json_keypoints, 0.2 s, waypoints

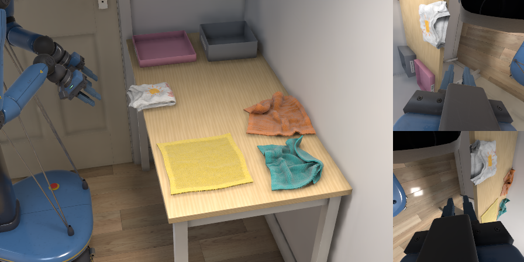R 323 -65 66, 68 1 -74, 74 0 68, 24. L 321 69 68, 68 -1 -74, -74 0 -68, 24. Base. Camera 338 -1689 1093, 18 78 -60, 97 -22 0
{"right": {"points": [241.8, -65.3, 153.9, 306.9, -64.8, 50.7, 339.2, -64.6, 80.4]}, "left": {"points": [239.8, 70.1, 155.9, 304.8, 69.4, 52.7, 337.2, 69.6, 82.5]}, "base": [0.0, 0.0, 0.000]}

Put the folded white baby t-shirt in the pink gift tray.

{"right": {"points": [240.2, -66.4, 142.0, 298.8, -65.3, 29.2, 356.3, -64.5, 90.2]}, "left": {"points": [238.9, 70.2, 143.0, 297.5, 68.6, 30.2, 355.1, 67.9, 91.3]}}
